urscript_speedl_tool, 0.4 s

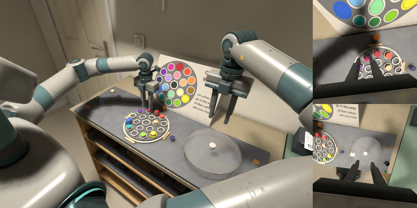R 219 416 466, 0 100 0, 81 0 -58, 44. L -57 590 758, 0 100 0, 81 0 -58, 35. Base. Camera 664, -1 61 80, 100 1 0

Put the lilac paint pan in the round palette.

speedl(in_tool([0.000, -0.001, 0.000, 0.00, 0.00, 0.00]), a=5) # right
rq_move(167) # right
speedl(in_tool([0.014, -0.214, -0.008, 0.00, 0.00, 0.00]), a=5) # left
rq_move(176) # left
set_base([0.000, 0.000, 0.000])
